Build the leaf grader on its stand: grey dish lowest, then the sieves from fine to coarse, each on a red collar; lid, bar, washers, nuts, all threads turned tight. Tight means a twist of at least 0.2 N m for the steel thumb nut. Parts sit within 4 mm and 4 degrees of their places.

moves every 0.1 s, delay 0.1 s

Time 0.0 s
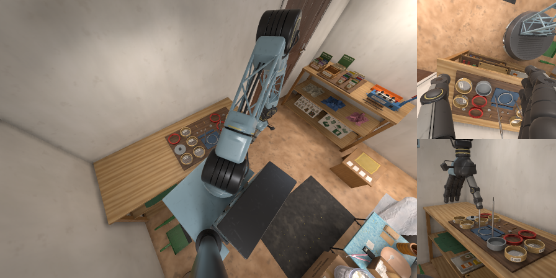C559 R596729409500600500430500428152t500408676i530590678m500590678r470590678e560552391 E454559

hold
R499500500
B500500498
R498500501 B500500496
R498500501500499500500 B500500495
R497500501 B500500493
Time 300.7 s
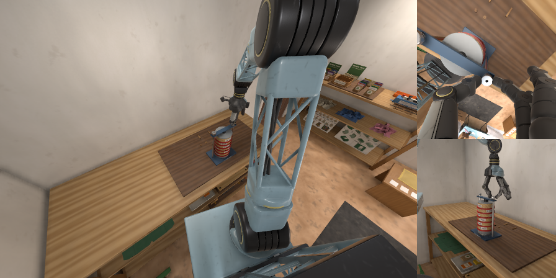C548 R543642425500600500541500591021t500478675i530595677m500522678r470603673e539509328 E483548

R500500499500543500500
R499500499500542500500
R499500499499543500500
R499500499499544500500
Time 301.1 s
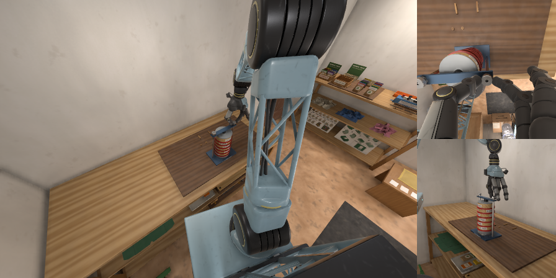C548 R542642425499600500591500541021t500478675i530595677m500522678r470603673e535509328 E483548

R499500499500544500500
R499500499500544500500
R499500500500544500500
R499500500499544500500
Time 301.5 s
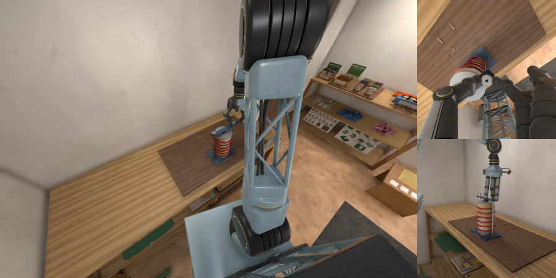C548 R542642425499600500597501475021t500478676i530595677m500521678r470603673e530509329 E483548

R499500500499544500500
R499500500500544500500
R499500500500545499500
R499500500500545499500
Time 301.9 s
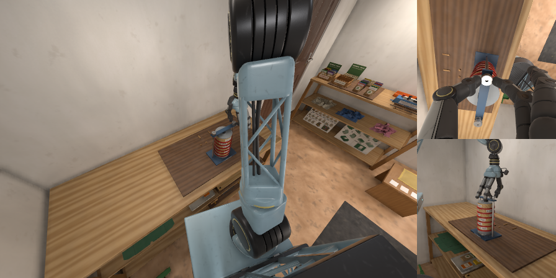C548 R542642425499600500560501420021t500478676i530595677m500521678r470603673e526510329 E483548

R499500500500544500500
R499500500500544500500
R499500500499540500500
R500500500499528500500e478507504
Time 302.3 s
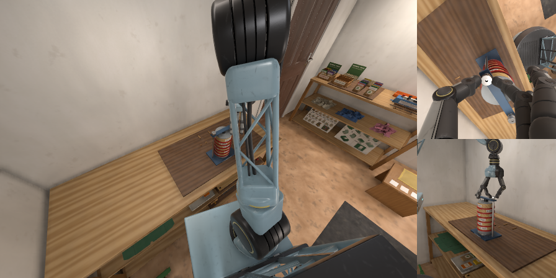C548 R542642425500600500498500400021t500477676i530595677m500521678r470603673e519511330 E483548

R500500500500518500500e467510504
R499500500500513500500e461514505
R499500500500512500500e459517506
R499500500500511500500e462517506
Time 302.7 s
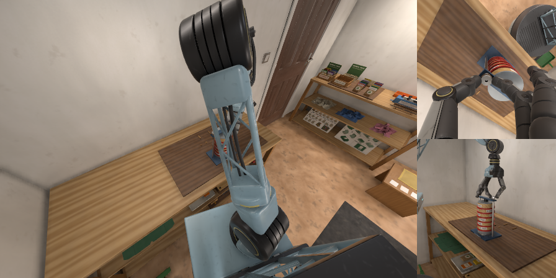C548 R542642425499600500470499405021t500477676i530595677m500521678r470603673e507515332 E483548

hold
hold
R501500500500500500500
hold
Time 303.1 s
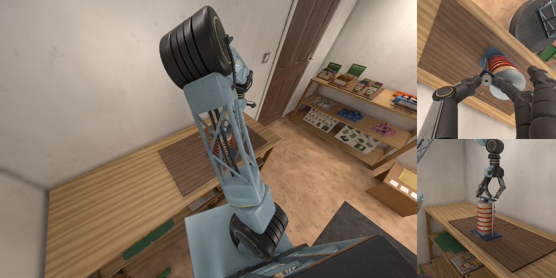C548 R542642425499600500462500407021t500477676i530595677m500521678r470603673e497520333 E483548

hold
hold
hold
R499499500500492500500t500507498m500489497r500503498e496502500
R499499500500483500500t500501500m500499500r500501500e494503500
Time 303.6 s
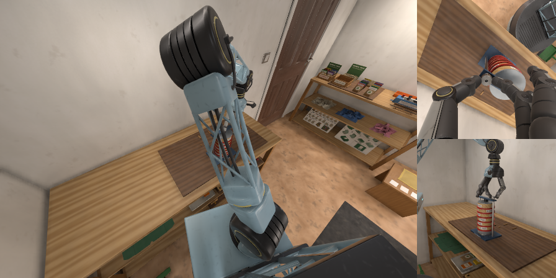C548 R543642425499600500462500407021t500477676i530595677m500521678r470603673e498520333 E483548

R498499500500474500500t500499500m500501500
R499499500500466500500e520489496
R501499499500459500500t500499499m500500499
R501499499500456500500t500499500m500501500r500498501
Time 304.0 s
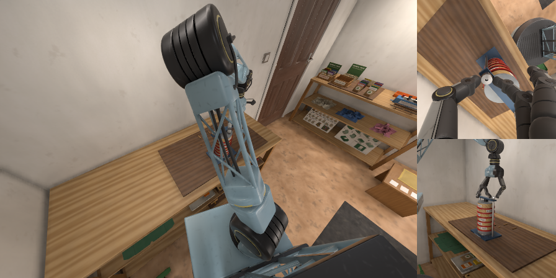C548 R542642425500600500491500400024t500476676i530595677m500523679r470603673e500518332 E483548

R500500499500454500500t500496500i500504498m500504500r500501499
R500500500501453500500t500496500m500505500r500503498
R501500500500454501500t500497500i500505498m500503500r500505497
R500500499500454501500i500515491r500511493
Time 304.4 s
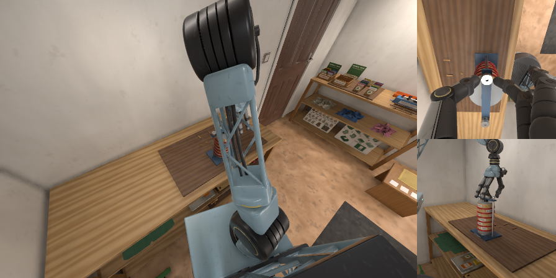C548 R542642425500600500563500422030t500473676i530597675m500526679r470604673e510514331 E483548

R500500500500454500500i500516490r500514490
R500500499501454500500i500519487
R500500499500455501500i500514490
R501500499500456500500i500510492r500505496
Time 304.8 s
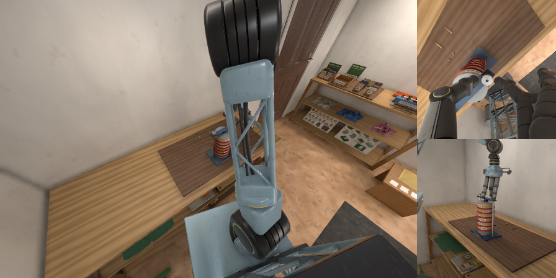C548 R542642425500600500598500481032t500472676i530613666m500527678r470616665e518512330 E483548

R501500500500456500500i500506495m500499500r500505496
R500500500500456501500r500505496
R501500500500456501500i500502498r500505495
R501501500500455500500r500504496
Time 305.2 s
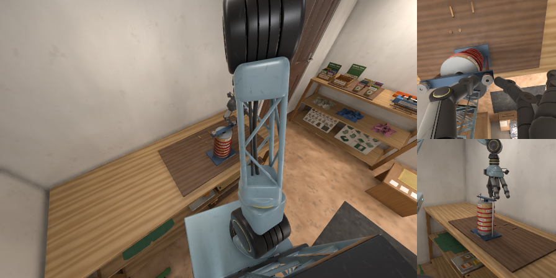C548 R542642424500600500589501547032t500472676i530623658m500527678r470620661e525510330 E483548

R500501500500455500500r500504496
R500500500500456500500
R501500500500456501500
R501500499500457501500
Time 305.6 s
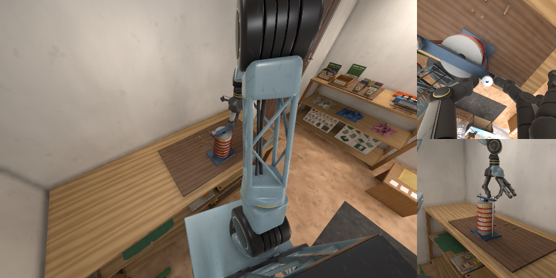C548 R542642425500600499547500588032t500472676i530624657m500526678r470620661e530510329 E483548

R500500500500458500500
R500500500501457500500
R500500501500457501500r500505496
R501500500500458500500
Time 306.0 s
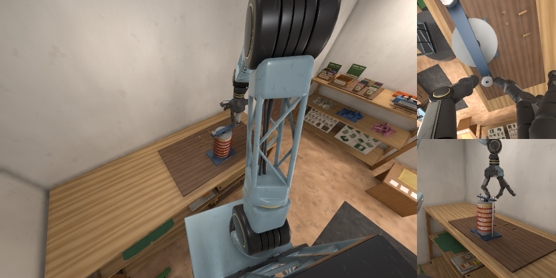C548 R542642425500600500483500599032t500472676i530624657m500526678r470621660e534509329 E483548

R501501501500458500500
R500500500500457500500r500501499
R500500501500457500500
R500500500500458501500
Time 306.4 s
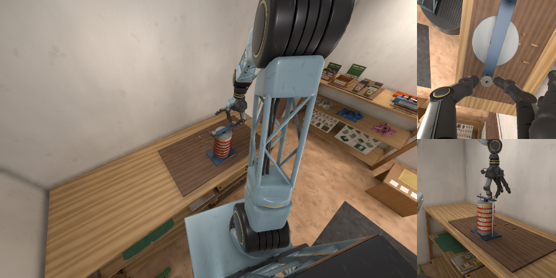C548 R543642425500600500422500562032t500472676i530624657m500526678r470625657e538509329 E483548

R500500500500458501500
R500501500500457500500
R500501501500457500500e505500500
R500500500500457500500
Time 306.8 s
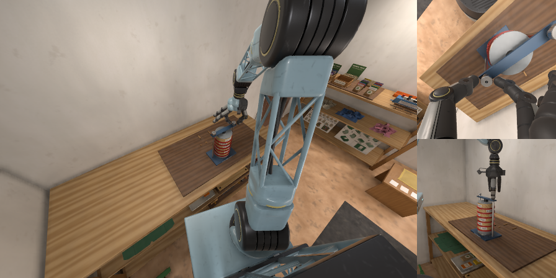C548 R542643425500600500400500502032t500472676i530624657m500526678r470625657e542509329 E483548

R500500500500458500500
R499500500500458501500
R499500500500457501500
R500500500501457500500
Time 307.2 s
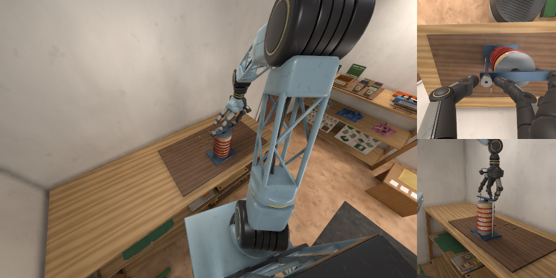C548 R542643425500600499419499441032t500472676i530624657m500526678r470625657e545509330 E483548

R500501500501458500500
R499501500500458500500
R499501500500465500500
R500500500500479500500
